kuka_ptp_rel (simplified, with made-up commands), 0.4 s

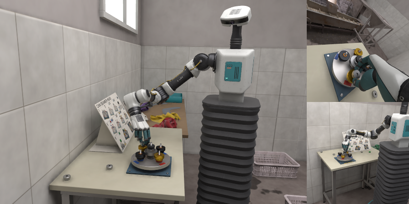R joints 7 48 98 75 -76 -45, 433 -388 950, -1 0 -100, 63 77 0, 23, tips 14 29 124, 24 67 125, 6 66 125, -10 40 63, -21 39 56. Torso joints 450. Base. Camera 1445 43 1379, -92 -35 -20, -36 93 2

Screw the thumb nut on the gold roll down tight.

PTP_REL {A1 -9.14, A2 -4.40, A3 11.35, A4 -31.14, A5 7.92, A6 45.58}
GRIP(8.0)
SET_thumb({thumb_x 0.2, thumb_y -1.0, thumb_z 0.6})
SET_middle({middle_x 0.0, middle_y -1.3, middle_z -0.7})
SET_ring({ring_x 0.1, ring_y -0.1, ring_z -2.9})
SET_little({little_x -0.3, little_y -0.4, little_z -1.7})
